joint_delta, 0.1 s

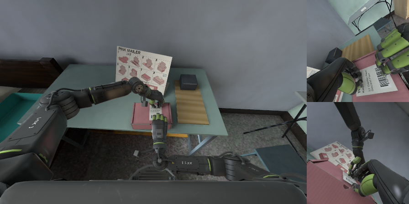R joints 20 22 -88 106 -71 -86 94, 394 -14 879, 82 -1 -58, 58 0 82, 18, tips 15 30 125, 21 63 126, 5 63 125, -12 64 122, -27 66 110. L joints 68 23 -88 82 83 -45 -20, 492 -20 870, 0 0 -100, -26 97 0, 9, tips 15 -35 122, 21 -58 123, 4 -61 124, -12 -65 122, -28 -67 109. Torso joints 473. Base. Head 0 53. Camera 95 1 1434, 61 0 -79, 0 -100 0

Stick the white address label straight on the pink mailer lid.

R500500500499501500501507t499493501m500500500r500500500l500499500 L493498496493498503495509t500505501i500495502m499497501l500500500 B500500500
